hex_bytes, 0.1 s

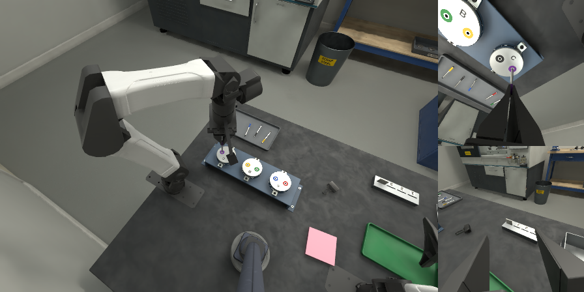R 542 505 125, -5 27 96, 99 -14 9, 75. L 11 520 363, -1 97 26, -100 0 -3, 4. Camera 633, 0 83 56, 100 0 0

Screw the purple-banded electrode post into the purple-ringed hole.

8008008008008008000008008018008AE805A9CFFF
